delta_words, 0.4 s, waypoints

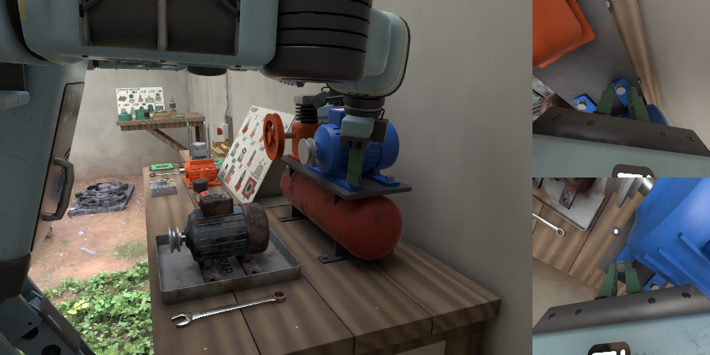R 160 189 692, -5 99 15, 40 -11 91, 14. L 183 190 881, 6 98 -16, 94 -12 -33, 25. Base. Camera 378, -1 26 97, 100 2 0

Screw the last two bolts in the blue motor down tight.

R right 0 tipaway 0 close 14 L near 1 tipaway 0 close 25 B500500500
